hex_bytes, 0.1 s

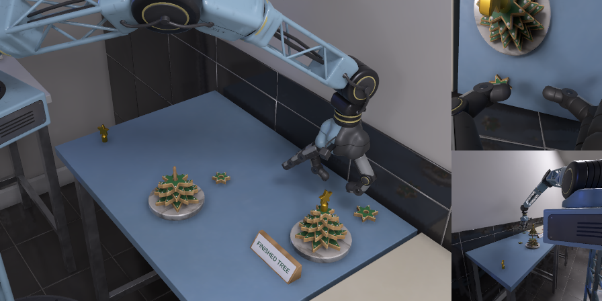R 259 881 1131, -2 100 0, -77 -1 64, 47, tips 0 -36 158, 30 125 157, 0 34 161, -30 124 157. Camera 971, 0 57 82, 100 1 0

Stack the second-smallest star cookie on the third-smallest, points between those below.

79473F89081580E755B13800800800800800800800800800800800800
